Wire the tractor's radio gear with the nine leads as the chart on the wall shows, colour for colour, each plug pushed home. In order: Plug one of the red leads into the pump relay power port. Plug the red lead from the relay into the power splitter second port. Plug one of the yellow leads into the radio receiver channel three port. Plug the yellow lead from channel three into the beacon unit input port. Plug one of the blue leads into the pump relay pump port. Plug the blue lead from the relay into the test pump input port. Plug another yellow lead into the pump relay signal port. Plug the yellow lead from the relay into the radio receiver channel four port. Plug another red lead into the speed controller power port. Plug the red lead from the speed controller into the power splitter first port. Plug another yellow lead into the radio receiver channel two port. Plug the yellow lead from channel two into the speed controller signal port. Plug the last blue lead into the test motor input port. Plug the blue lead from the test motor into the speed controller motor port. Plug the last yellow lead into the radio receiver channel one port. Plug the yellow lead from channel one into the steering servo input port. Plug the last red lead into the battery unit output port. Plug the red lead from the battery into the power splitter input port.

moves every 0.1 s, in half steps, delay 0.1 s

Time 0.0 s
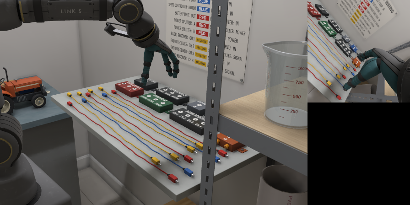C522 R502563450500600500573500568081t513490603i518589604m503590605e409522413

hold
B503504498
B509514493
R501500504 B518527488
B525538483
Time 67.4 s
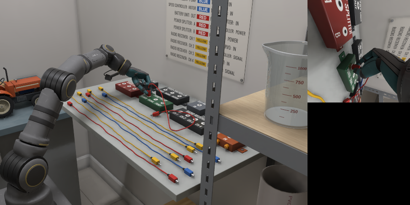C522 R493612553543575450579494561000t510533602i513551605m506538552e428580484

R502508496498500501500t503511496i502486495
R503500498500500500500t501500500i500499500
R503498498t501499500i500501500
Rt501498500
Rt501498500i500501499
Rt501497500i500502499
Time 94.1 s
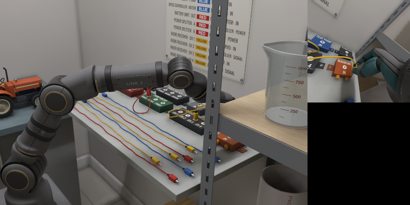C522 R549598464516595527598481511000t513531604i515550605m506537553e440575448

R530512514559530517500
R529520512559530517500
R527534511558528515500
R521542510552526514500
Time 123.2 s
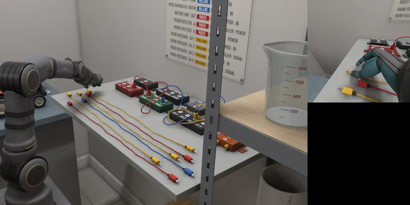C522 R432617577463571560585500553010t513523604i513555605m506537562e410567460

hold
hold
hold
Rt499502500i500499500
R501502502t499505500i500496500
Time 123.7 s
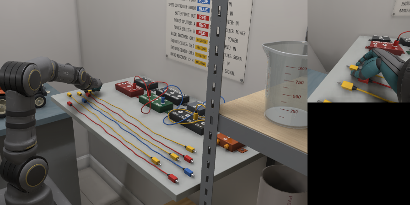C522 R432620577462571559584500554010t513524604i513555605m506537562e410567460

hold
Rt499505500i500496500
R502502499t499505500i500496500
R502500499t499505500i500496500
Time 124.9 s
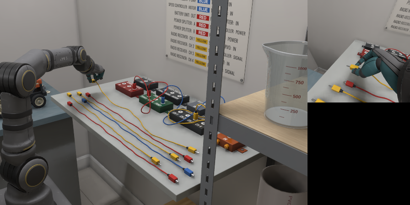C522 R440602567473586543584499555001t513530604i513550605m506537558e407566456

R579426405459498474500t501510497i501491497
R585442404459498474500t501511496i502490496m500500498
R590458408460498471500t501512496i502488496m500500498
R595472412460498471500t501514495i502487495m500500498
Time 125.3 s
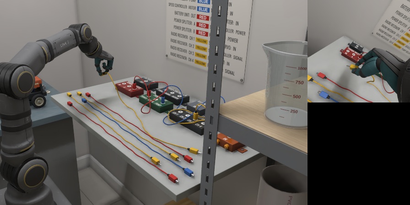C522 R454591550488597521583498556001t514530604i513550605m506537555e407566454

R601486420458498472500m500500498
R610494431458500472500
R618500454458498472500
R623500477461498473500
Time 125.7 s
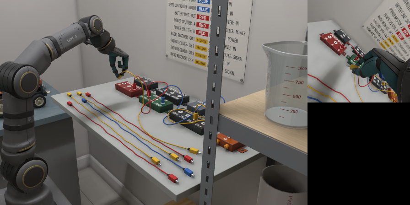C522 R473589537504600497582498557001t513530604i513549605m506537553e412566458

R621504507461498473500
R611508528460498471500
R592518543460498471500
R572530544460498471500
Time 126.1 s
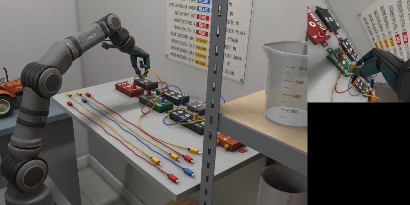C522 R493590540520594474581499559001t513530604i513549605m506537553e424572472

R548548538460498471500
R529562526461498470500
R514566517463498472500
R504564509466498474500t501509497i501492497m500501499
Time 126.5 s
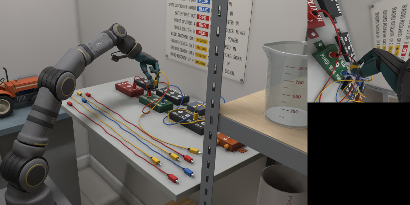C522 R500599544535581453580500560001t514530604i513549605m506537553e427578482

R501552504474498481500t500506498i501495498
R498536501482498488500m499500500e499502503
hold
Rm500499501
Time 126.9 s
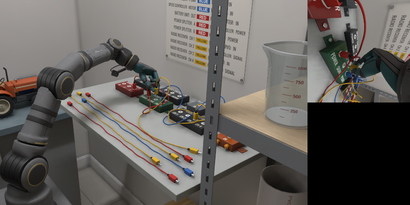C522 R500606545543571444580500561001t513530604i513550605m505538553e426578483

hold
R502500499
hold
hold
hold
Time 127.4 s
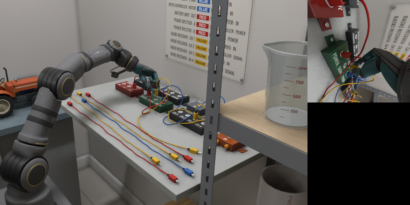C522 R500606545543571444580500561001t513530604i513550605m506537553e426578483

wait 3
R498500497501500494500t500510497i501490497
R497504495502500492500t501511496i502489496
R497504495502500492500i502488496
R498508497t501511496m500501499
R501508497
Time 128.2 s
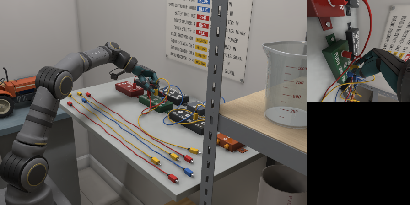C522 R499607544546569444579496561001t513530604i513550605m506537553e425577482

R502512499
R502510499
hold
hold
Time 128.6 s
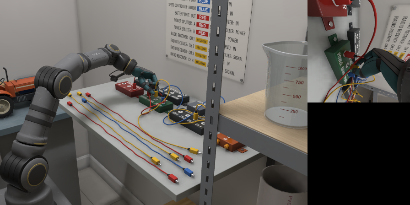C522 R499609544546569444580496560001t513531604i513550605m506538552e425577482

Rt501514495i502486495
Rt501516494i503484494
Rt502520492i504480492
R502506499t502522490i504478490
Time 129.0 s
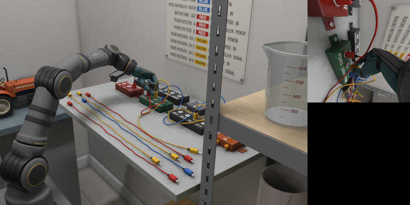C522 R499609544546569444579496561000t513531604i513550605m506538552e425577482

R500510500t503524488i505475488
R500516500
R499520498
R501524497
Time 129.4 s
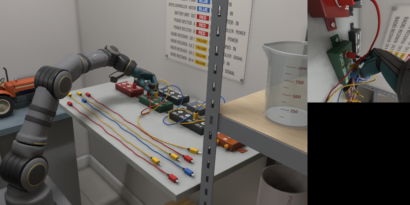C522 R499610544546569444579495561000t512532603i513550605m506538552e425577482

R499524496
R501526494
R502524496
R502518496
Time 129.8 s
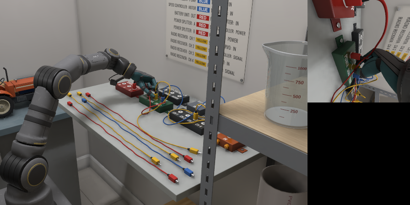C522 R499612544547569445579495561000t510533603i513551605m506538552e424577481

hold
hold
R502508496t506521490
R503500498500500500500t505515494i504480491m500500502
Rt503501499i501493497m500499505
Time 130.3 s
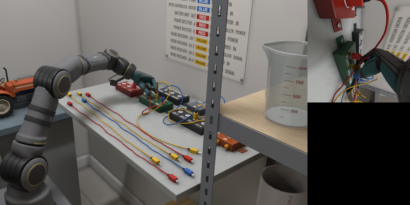C522 R499612544547569445579495561000t510534603i513552606m506538552e424577481

Rt503491502i500502500m500497507
Rt503490502i500504500m499499507
R501500497t502490502
R498488501t501495501i500503500m500501503
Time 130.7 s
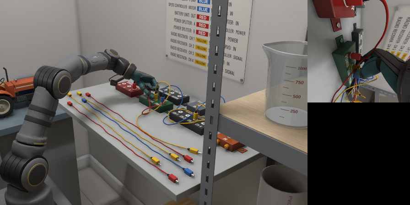C522 R499613544547569445579494561007t513526604i513554605m505536560e424577481

R494472506t500499500i500501500m500500502
R490448514
R488424515i500499500m500500501
R496412505500498500500
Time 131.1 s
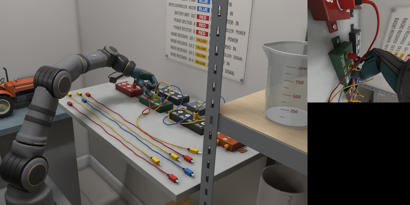C522 R498607546547569445579495561011t513523605i513556605m505536562e424577483

R512410485500496500500
R534422457498492501500
R551436431498490501500
R566456407499488503500
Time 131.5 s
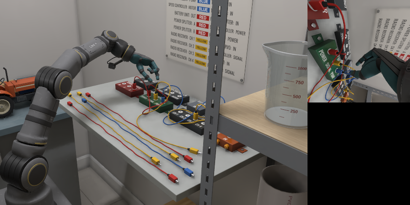C522 R500592542548569446578495563010t513523605i513556605m505536562e425576480

R575474389499488503500
R578486375499488503500
R574494368498488501500
R566498364500490500500
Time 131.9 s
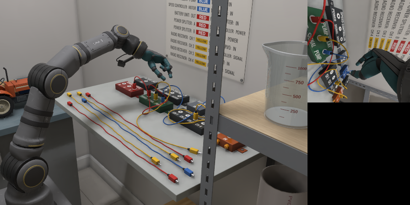C522 R513588524551569449573497569010t513523605i513556605m505536562e423570467

R555500361501490502500
R545508356499490503500
R536518354499488503500
R527536351499488503500
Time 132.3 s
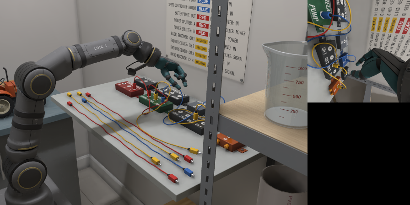C522 R523589500554570452568498573010t513523605i513556605m505536562e417567456

R520554351499488503500
R511574356499490503500
R508592366499490503500
R503598388499490503500
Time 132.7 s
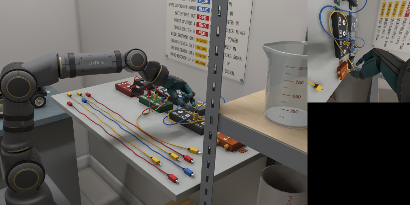C522 R526599474556570456563499578010t513523605i513556605m505536562e410566450

R501596411498490501500
R501582442498490501500
R501566466
R502548484
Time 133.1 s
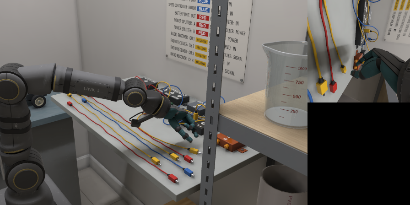C522 R526614460558570459558499582010t513523605i513555605m505536562e410566448

R501532494
R502516499500498500500
hold
hold
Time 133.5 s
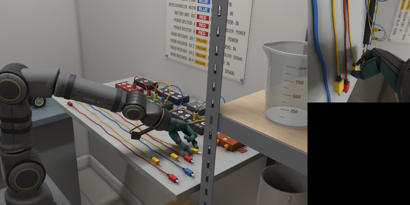C522 R527620459559570460557500582010t513523605i513555605m505536562e410566448

hold
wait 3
R499500503
hold
hold
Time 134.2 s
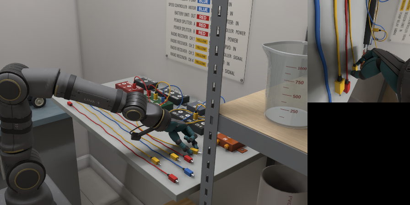C522 R527620459559570460557500582010t513523605i513555605m505536562e410566448

hold
Rt500503500i500497500
R501502502t500505500i500495500
Ri500495500
Rt499505500i500495500
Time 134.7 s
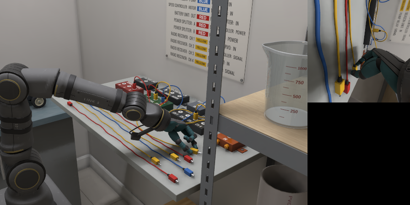C522 R526620459559570460557500582006t513526605i513552605m505536562e410566448

Rt500505500i501495500
R500498500t500502500
R500490500501498502500t501505498i501494498m500500499
R499478503503500505500t502511496i502489496m500500497
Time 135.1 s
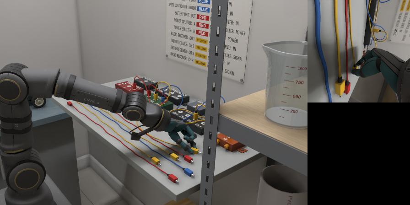C522 R526620459559570460557500582002t512528605i513550606m505536562e410566448

R496456512512504511500t502514495i502488495
R489434524523508521500t501509497i501493497m500500497
R481414541535512532500t500506498i500495498m500500497
R479402556544514538500i500494498
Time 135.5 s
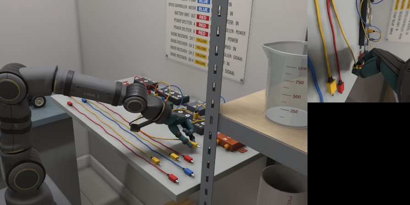C522 R525612462552578465559497581001t513529604i514549605m505536559e410566448

R492402568549516542500t501507498i501492498m500500497
R509412573550516544500t502509497i502491497
R533428572551516545500t502511497i502489496m500500497
R550444565551516545500t502512496i502488495
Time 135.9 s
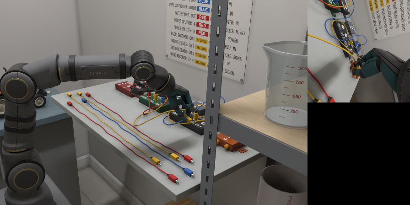C522 R523596474527595487568491573001t513529604i514549605m506537556e421567453

R563464559550516544500t502514495i502487495m500500498
R568482553552516543500t502515495m500501498
R567506547552516543500i502487495
R562528541553516544500
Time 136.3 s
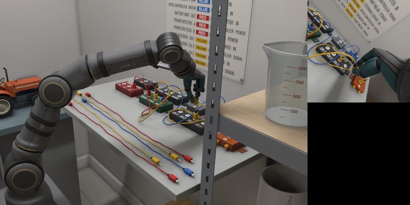C522 R532590485500599515577490563001t513529604i514549605m506537553e445578457

R551550527553516544500
R538564514553516544500
R521568503551516541500
R511566498546516537500t502512496i501489496
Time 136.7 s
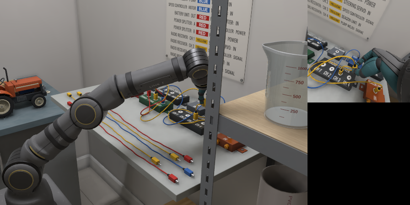C522 R539598491478587544585495553001t513529604i514549605m506538553e456589454

R505552497536512529500t501507498i500493498
R503536498522508519500
R502520499511504510500i501493498
Rm500500501
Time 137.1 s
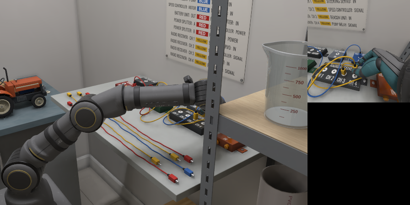C522 R540606491468572562589500546002t513529604i513549606m506538553e456588452

hold
hold
R498500501503500498500t500509498i501491497
R497502502508500497500t501512496i502488495
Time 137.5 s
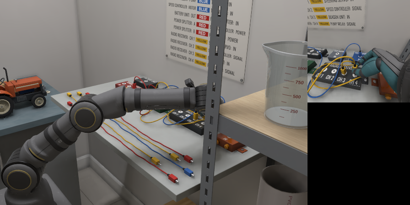C522 R540607491468571563589500546002t513529604i513549606m506538554e455588452

R497504502508500497500t501513496i502487495m500500499
R500506500
R500510500
R500512500
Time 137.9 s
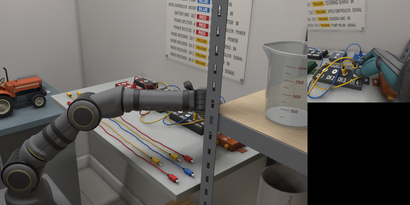C522 R540607492469569565589497546001t512529605i513549605m506538553e454587451

R500510500
hold
hold
Rt501514495i502486495
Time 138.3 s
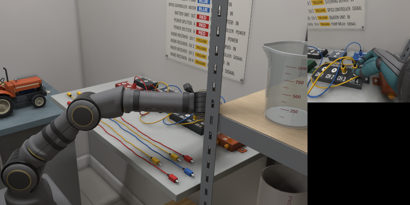C522 R540609491469569566589497546001t513529605i513549605m506538553e454586451

Rt502517494i503484494
Rt502521491i504480491
R500506500t502523490i504477489
R500510500t503525488i505475487
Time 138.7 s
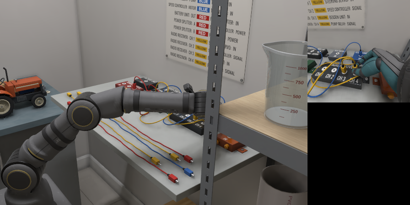C522 R540609491469569565589497546000t513530604i513549605m506538553e454586451

R500516500t503526488i505474487
R500520500
R498522501
R498524501
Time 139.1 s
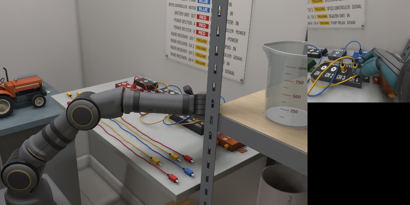C522 R539611491469569566589497546000t513530604i514549605m506538553e454586451

R499526503
R499528503
hold
hold
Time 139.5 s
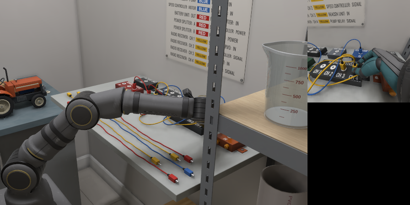C522 R539612491469568566589496545000t515532604i514549606m506538553e453586451

R499518503
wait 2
R501508502498500501500t500522490i504475488m500500501
R503502501500500500500t499510496i502486494m500498503
R503500501t498497500i500500499m500500505
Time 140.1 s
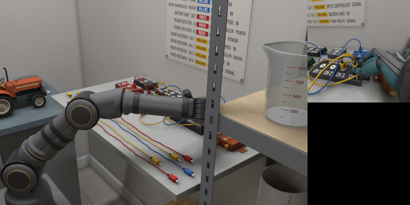C522 R539612491470569566589496545000t515531604i514550606m506537554e454586451

Rt497492501i499505500m500499505
Rt497492501i499506500m500500504
R500500500t497493500
R502488496t499497500m500500502
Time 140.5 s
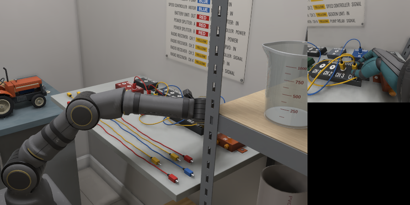C522 R540613491469568566589496545009t513524605i513555606m506536559e454586451

R505474490i499500500m500500502
R507450478496500498500t501501500i500499500
R505430468491500494500m500500502
R498420456477498486500
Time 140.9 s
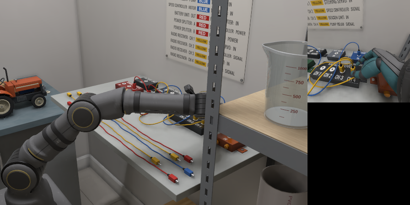C522 R541605488470570565589496546010t513523604i513555606m506536561e455587450

R489424450464496478500
R479438447450496471500
R471454445445496467500
R467470443441496464500
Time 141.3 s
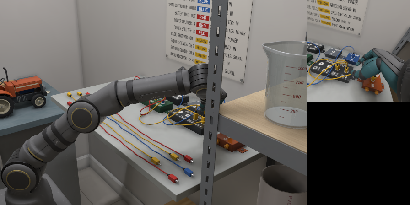C522 R538595478482588544587494549010t513523604i513555606m506536562e453585450

R465484442438494464500
R465494442438494464500
R463504443438496464500
R461518444438496464500
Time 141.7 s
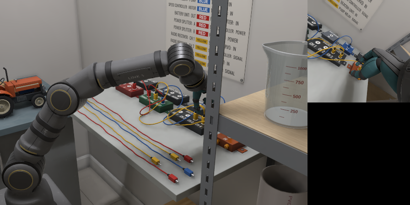C522 R533594467502600509584493553010t513523604i513555606m506536562e438574453

R460534445437496465500
R460558445437496465500
R460576445438496467500
R460590450439496466500
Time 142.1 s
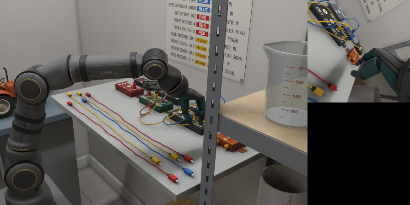C522 R527602456524593473582496557010t513523604i513555606m506536562e418567451

R464592459440494467500
R474582474448494472500
R482568488459494477500
R493550497
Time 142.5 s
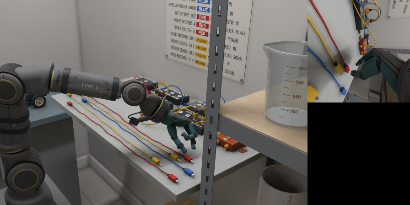C522 R522616449540575447580499560010t513523604i513555606m506536562e407566448

R497532499488498493500
R500518500
hold
hold
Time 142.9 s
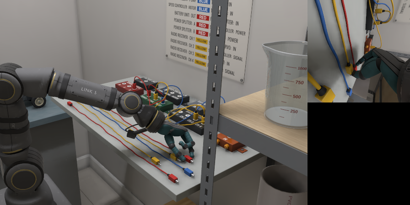C522 R522620449543571444579500561010t513523604i513555606m506536562e407566448

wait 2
Rt500503500i500495500
R500500500t500505500i500494500
Ri501494500
Rt500505500i501493500
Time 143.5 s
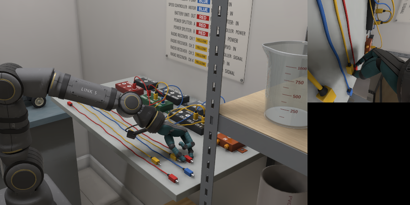C522 R522620449543571444579500561004t513526604i513551606m506536562e406566448

Rt500501500i501496500
R503498501t500504499i501494498
R501492502t501509497i502490496m500500498
R499480503501500502500t501507498i501494497m500500497
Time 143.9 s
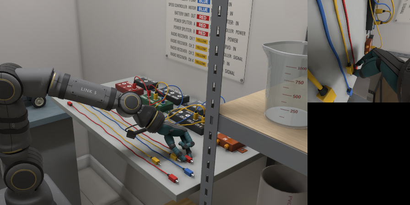C522 R522620449543571444579500561002t513527605i514548606m506536562e406566448

R493456512508502505500
R485436521517502511500m500500497
R472414542524502515500m500500497
R461402557531502518500
